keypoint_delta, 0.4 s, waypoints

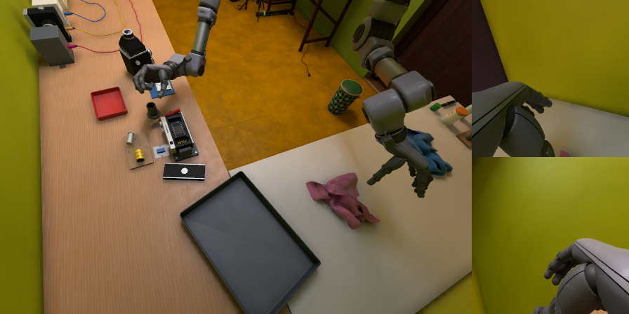R -220 528 523, 8 9 -99, -84 -53 -12, 40, tips 15 18 125, 23 74 126, 5 73 125, -11 40 66, -27 37 59. L 490 485 205, 4 87 -50, -94 20 27, 96, tips 15 12 123, 26 -105 124, 5 -106 125, -16 -106 122, -40 -102 103. Base. Camera 694, 10 87 48, 99 -11 0

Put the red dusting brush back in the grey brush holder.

R508490508501532515543534503t500509500i499492500m500493500r500500500l500500500 L500500500 B500501500
